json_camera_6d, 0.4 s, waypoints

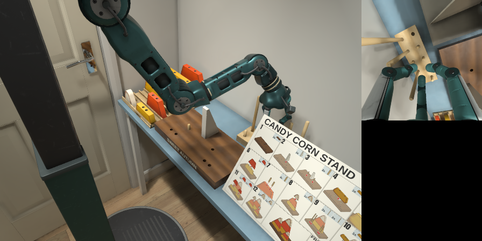R 324 15 958, 10 80 59, -96 -7 27, 22, tips 0 -20 152, 16 10 153, -17 10 152. Base. Camera 780, -2 -78 -63
{"arm": {"position": [0.324, 0.015, 0.958], "rotation": [-0.256, 0.591, -0.765, -0.961, -0.070, 0.267], "gripper": 0.022, "thumb": [0.000, -0.020, 0.152], "index": [0.016, 0.010, 0.153], "middle": [-0.017, 0.010, 0.152]}, "base": [0.000, 0.000, 0.000]}

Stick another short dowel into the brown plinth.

{"arm": {"position": [0.356, 0.084, 0.973], "rotation": [-0.256, 0.611, -0.749, -0.955, -0.041, 0.292], "gripper": 0.022, "thumb": [0.000, -0.019, 0.152], "index": [0.016, 0.010, 0.153], "middle": [-0.016, 0.010, 0.152]}, "base": [0.000, 0.000, 0.000]}
